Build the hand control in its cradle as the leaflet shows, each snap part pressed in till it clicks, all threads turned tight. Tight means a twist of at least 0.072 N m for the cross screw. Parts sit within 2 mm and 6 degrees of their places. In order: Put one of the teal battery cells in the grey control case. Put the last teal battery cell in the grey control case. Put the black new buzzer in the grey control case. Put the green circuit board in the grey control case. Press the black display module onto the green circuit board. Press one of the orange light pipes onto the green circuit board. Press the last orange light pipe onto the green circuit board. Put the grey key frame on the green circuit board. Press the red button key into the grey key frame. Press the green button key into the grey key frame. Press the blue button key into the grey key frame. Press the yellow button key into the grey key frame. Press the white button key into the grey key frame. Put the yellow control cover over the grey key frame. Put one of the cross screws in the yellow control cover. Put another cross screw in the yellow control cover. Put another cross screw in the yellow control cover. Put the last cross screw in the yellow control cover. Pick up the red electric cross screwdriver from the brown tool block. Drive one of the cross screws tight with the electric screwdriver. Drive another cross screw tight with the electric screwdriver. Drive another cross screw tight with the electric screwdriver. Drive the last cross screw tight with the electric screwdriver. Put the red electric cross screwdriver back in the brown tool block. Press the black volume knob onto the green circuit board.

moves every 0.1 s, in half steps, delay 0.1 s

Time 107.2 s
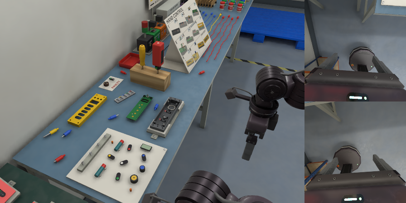C540 R569644374500600500546500589110e654589341 L516644299500600500546500589110e591589248

R503498499 L503498499
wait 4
Le494498513
hold
Le489498515
L503492497
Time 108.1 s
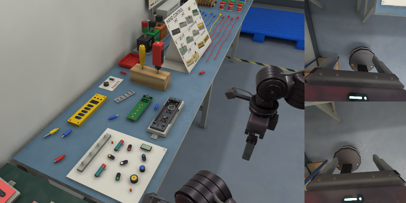C540 R569644374500600500546500589110e654589341 L516644299500600500546500589110e591589249

L511482494
L523468489
L532452484
L537448482e540500518
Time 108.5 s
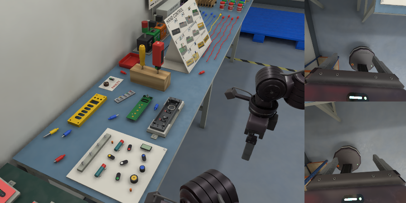C540 R569644374500600500546500589110e654589341 L518641298500600500546500589110e593589251

L526464488e525498518
R500500500 L511486496
hold
hold
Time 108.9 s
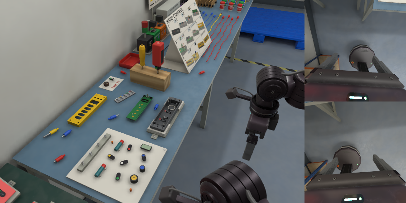C540 R570644374500600500546500589110e654589342 L524633296500600500546500589110e600589253

hold
hold
hold
L503498499
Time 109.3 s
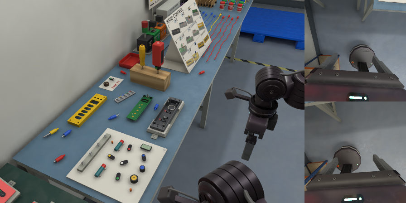C540 R569644374500600500546500589110e654589342 L523633296500600500546500589110e599589253

L503498497
L503498497
hold
hold
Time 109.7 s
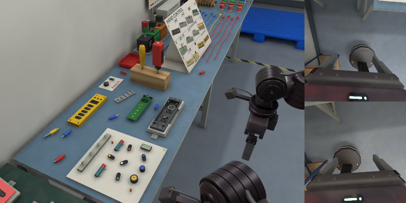C540 R569644374500600500546500589110e654589342 L524633295500600500546500589110e600589253

hold
B504499496
B510497488
B517494480
B524491474
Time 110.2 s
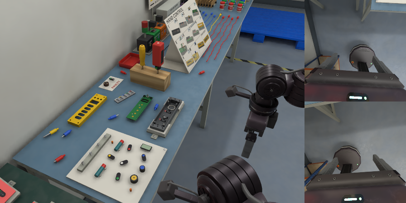C540 R570644377500600500548500588110e653589343 L522633299500600500548500588110e598589255

B530489467
B535487461
B540485455
B544483450
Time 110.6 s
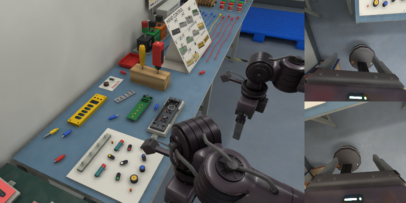C540 R570644399500600500559500581110e648589354 L513633327500600500559500581110e582589275

B547482446
B550480443
B552479440
B553479439
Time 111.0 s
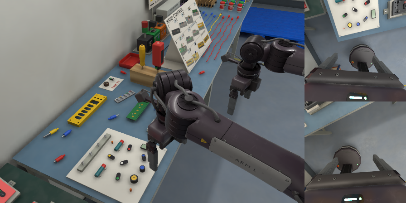C540 R574644423500600500570500571110e646589365 L507633361500600500570500571110e570589295

B553479439
B553479439
B552480440
B549481443
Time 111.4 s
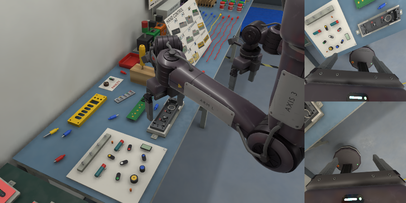C540 R585644452500600500582500557110e645589382 L508633404500600500582500557110e557589327

B546482447
B543483451
B540485455
B534487461
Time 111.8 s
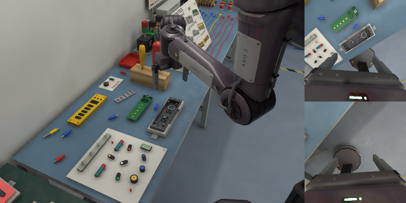C540 R599645475500600500590500543110e646589396 L515633440500600500590500543110e550589357

B528490467
B523492474
B517494481
B510497489
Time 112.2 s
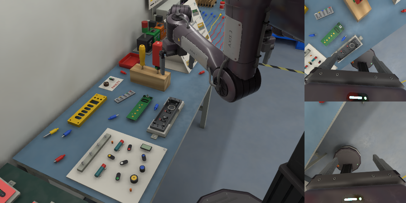C540 R609645488500600500594500534110e648589405 L522633461500600500594500534110e549589376

hold
hold
hold
hold
